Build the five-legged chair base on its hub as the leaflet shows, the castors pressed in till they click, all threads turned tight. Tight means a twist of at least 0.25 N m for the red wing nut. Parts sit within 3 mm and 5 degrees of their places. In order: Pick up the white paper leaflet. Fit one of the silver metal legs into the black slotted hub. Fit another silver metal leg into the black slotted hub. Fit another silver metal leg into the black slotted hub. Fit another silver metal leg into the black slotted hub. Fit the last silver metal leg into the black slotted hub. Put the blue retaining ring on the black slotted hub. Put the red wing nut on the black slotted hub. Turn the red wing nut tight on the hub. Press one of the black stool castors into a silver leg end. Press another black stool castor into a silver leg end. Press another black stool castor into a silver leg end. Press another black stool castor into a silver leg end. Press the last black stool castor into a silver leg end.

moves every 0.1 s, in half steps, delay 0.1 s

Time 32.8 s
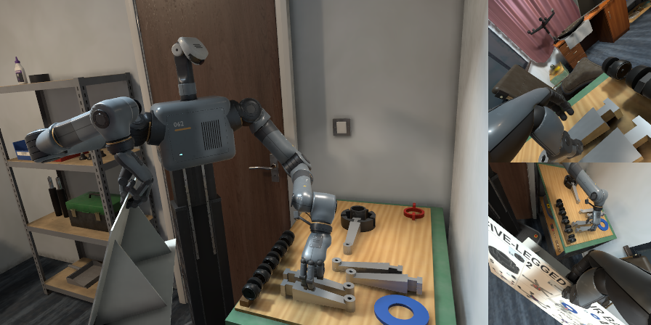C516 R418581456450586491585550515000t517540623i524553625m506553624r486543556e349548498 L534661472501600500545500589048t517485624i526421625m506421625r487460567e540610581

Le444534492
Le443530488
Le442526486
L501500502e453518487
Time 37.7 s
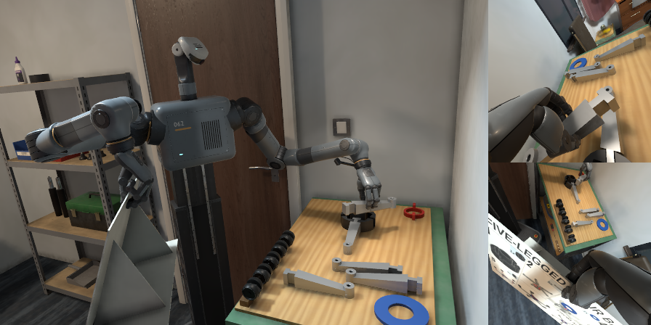C516 R418581456451586491585550515000t518540623i524553625m506553624r486543556e349547498 L608646566500600499477501597030t516477623i526430624m506431624r487458557e528610631

L577498598502480499500
L575500599502480499500
L571508594500480500500
L564522586499482498500
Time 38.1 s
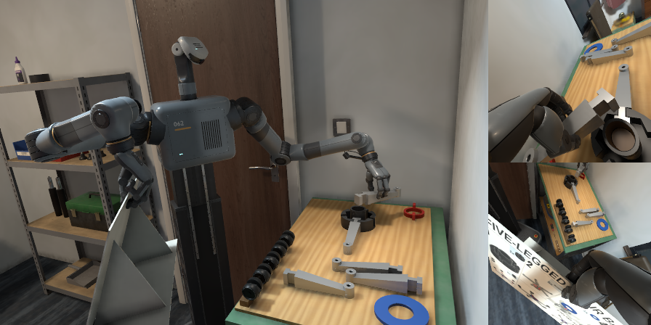C516 R418581456451586491585550515000t518540623i524553625m506553624r486543556e349547498 L625646588499600500463500593030t516477623i526430624m506431624r487458557e534605633

L548538566501486497500
L532546542502490499500
L516544522
L505534509
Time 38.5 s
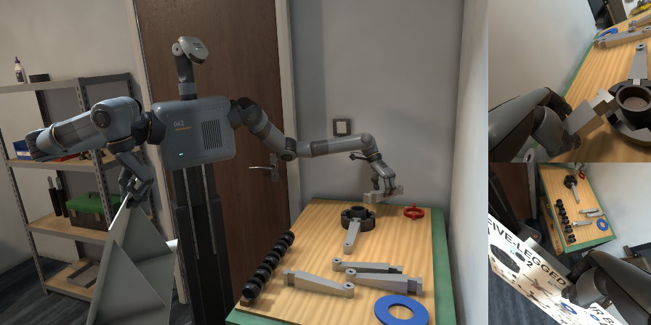C516 R418580456451586491585550515000t518540623i524553625m506553624r486543556e349547498 L634655600499600499454500589030t516477623i526430624m506431624r487458557e539603631

L501520502
hold
Rt508540476m500486492 L498500501
hold
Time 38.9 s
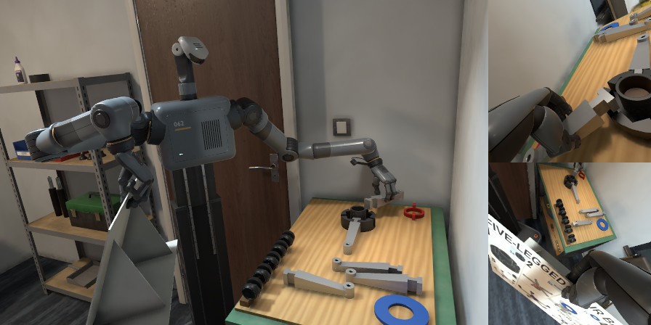C516 R418581456450586491585550515000t518540623i524553625m506553624r486543556e349547498 L635659601499600500454500589030t516477623i526430624m506431624r487458557e539603630

hold
hold
L484500497502500495500
L473504495502502493500
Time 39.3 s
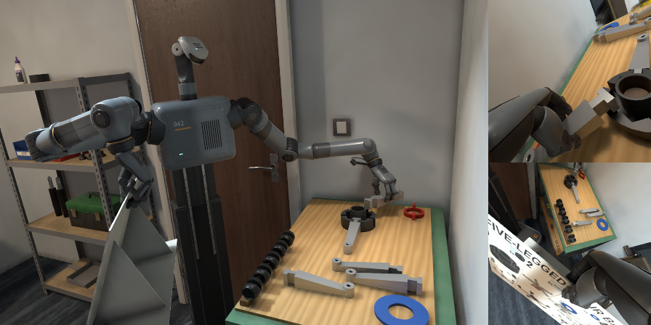C516 R418581456450586491585550515000t517540623i524553625m506553624r486543556e349547498 L635659601500600500454500589030t516477623i526430624m506431624r487458557e537605631

L478508497501502496500
L491510499
L498518501
L500524500
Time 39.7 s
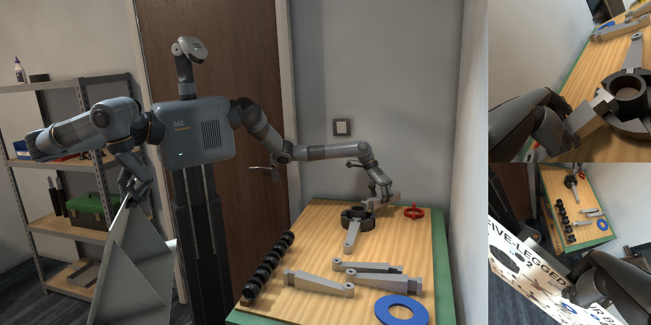C516 R418580456451586491585550515000t517540623i524553625m506553624r486543556e349547498 L631661600503600501455501589030t516477623i526430624m506431624r487458557e534606632

L500530500
L500532500501500497500
L498530501
L498526501501500497500
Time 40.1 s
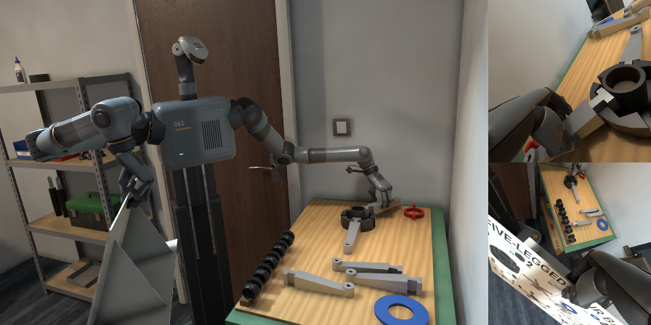C516 R418581456450586491585550515000t517540623i524553625m506553624r486543556e349547498 L631668600504600501455501589030t516477623i526430624m506431624r487458557e534607630

L498520501501500497500
L500510500
L501504502
hold
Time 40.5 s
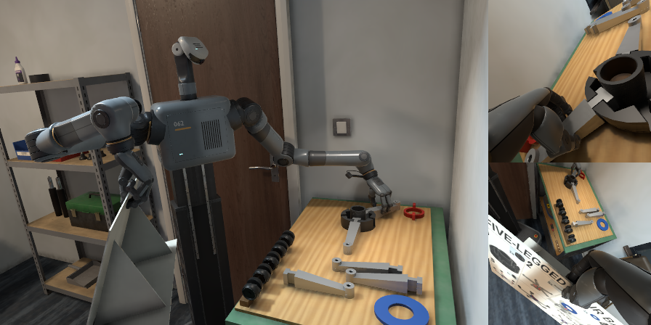C516 R418581456450586491585550515000t517540623i524553625m506553624r486543556e349547498 L631672600505600501455501589030t516477623i526430624m506431624r487458557e534608629

hold
hold
Lt503479495i499511498m500510497
Lt501493499i500504499m500504499
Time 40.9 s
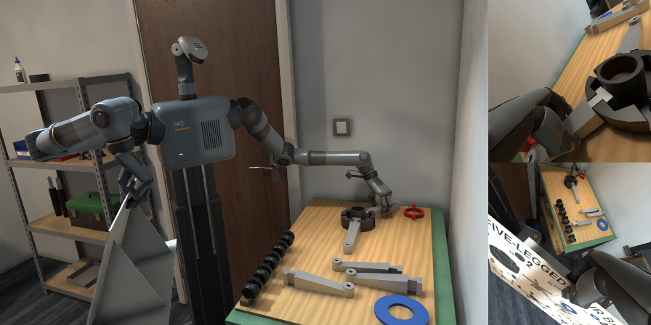C516 R418581456450586491585550515000t517540623i524553625m506553624r486543556e349547498 L631672600505600501455501589030t516477623i526430624m506431624r487458557e534608629

L498498501t500501500i500499500m500499500
L497494499t500501500i500499500
L498474494t500501500i500498500m500498500
L494454487500504500500t500501500i500498500m500498500
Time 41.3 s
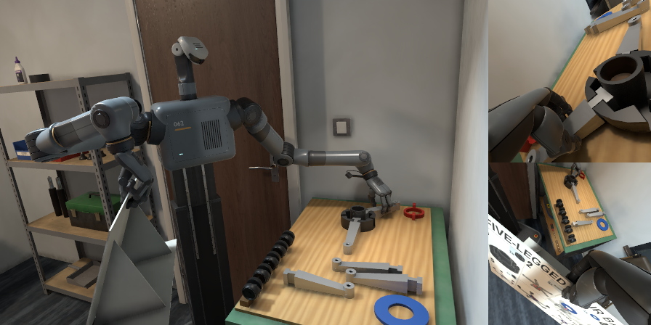C516 R418581456450586491585550515000t517540623i524553625m506553624r486543556e349547498 L631671600505600501455501589034t516479624i526428624m506429625r487458557e533608630

L482446462500512500500t500505500i501494500m500494500r500501501
L468450433500518500500t500507500i501493500m500493500r500501505
L459464406501524502500t500505500i500496500r500501505
L452484394499528503500i500498500m500497500r500501506
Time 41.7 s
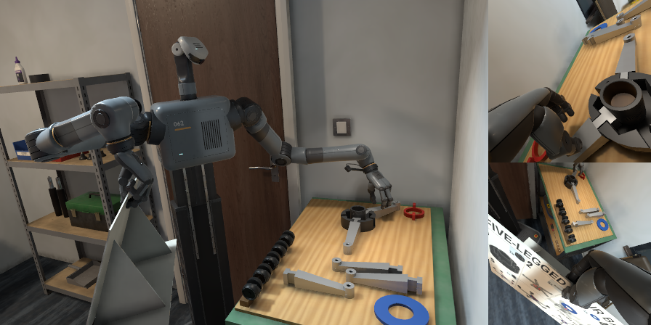C516 R418580456450586491585550515000t517540623i524553625m506553624r486543556e349547498 L626660589505600501464501593046t516485624i526422624m506423625r487459560e531609630

L449496389499530503500r500501505
L449500389499530503500
L449502389499530503500r500500502
L450502388499530503500
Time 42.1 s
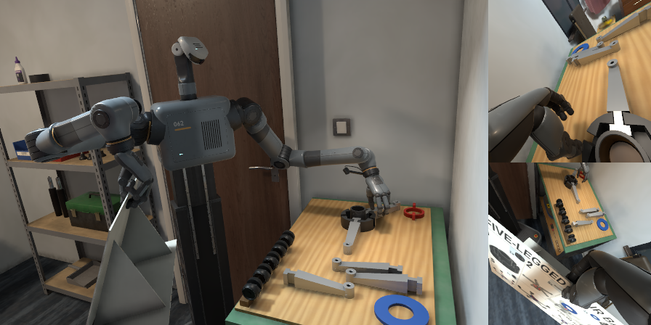C516 R418581456450586491585550515000t517540623i524553625m506553624r486543556e349547498 L615659565504600500486500599048t516486624i526421624m506421625r487460566e532611624

L450500388499530503500r500500501e513512451
L449500389501530502500
L448500387501528502500
L449500389499528503500
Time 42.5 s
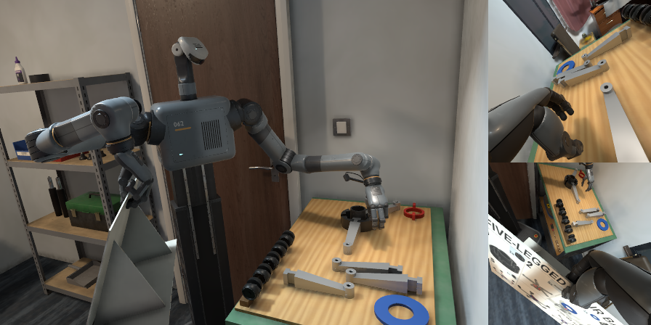C516 R418581456450586491585550515000t517540623i524553625m506553624r486543556e349547498 L603659540503600500509500600048t516486624i526421624m506421625r487460567e535613614

L449500389499530503500
L449502391499530503500
L453502396501528502500
L456504405500524500500
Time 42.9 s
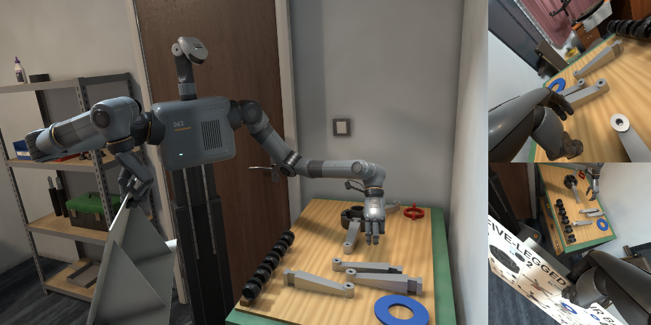C516 R418580456450586491585550515000t517540623i524553625m506553624r486543556e349547498 L592659516501600500530500595048t516486624i526421624m506421625r487460567e540612599

Rt507540476i498473484 L464504421498520501500
L471506440498516501500
L481510462500510500500
L488510479500506500500
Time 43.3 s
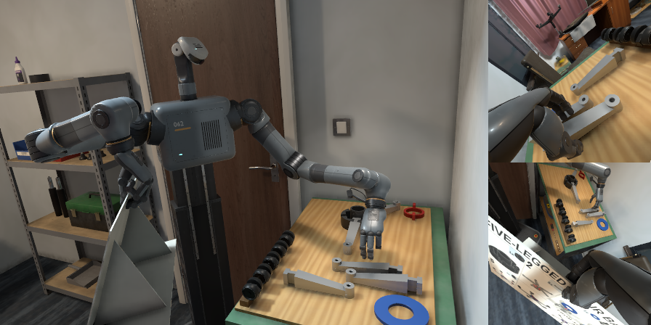C516 R418581455451586491585550515000t517540623i524553624m506553624r486543556e349547498 L585661500501600500544500590048t516486624i526421624m506421625r487460567e541610588

L495506491
L499502498
hold
hold
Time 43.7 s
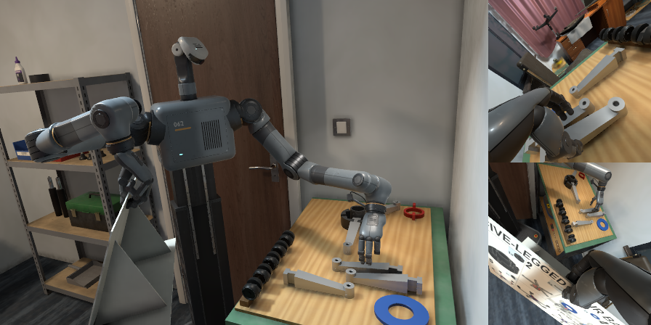C516 R418581455450586491585550515000t517540623i524553624m506553624r486543556e349547498 L584662498501600500545500589048t516486624i526421624m506421625r487460567e541610587

hold
hold
hold
hold
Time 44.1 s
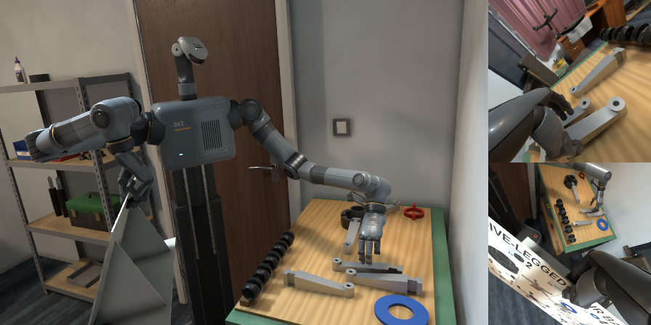C516 R418581456451586491585550515000t517540623i524553624m506553624r486543556e349547498 L584662498501600500545500589048t516486624i526421624m506421625r487460567e541610587

L501500502
hold
hold
hold
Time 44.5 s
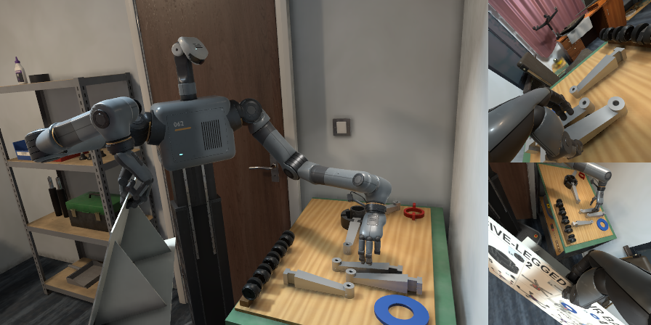C516 R418581456451586491585550515000t517540623i524553624m506553624r486543556e349547498 L584662498501600500545500589048t516486624i526421624m506421625r487460567e541610587

L505506502501504502500
L510518503501506502500
L507530502
L503538501
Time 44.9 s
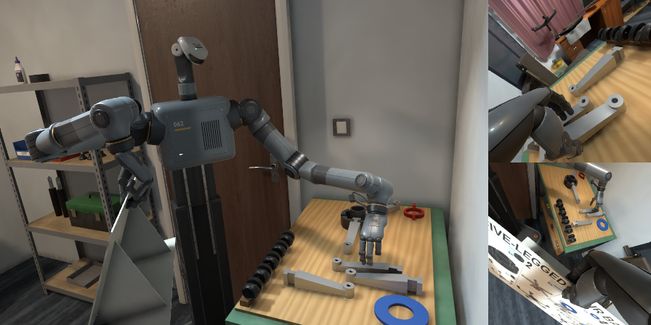C516 R418581456451586491585550515000t517540623i524553624m506553624r486543556e349547498 L585665499500600500548500588048t516486624i526421624m506421625r487460567e542609585

L506534511
L509522520
L508510518
hold
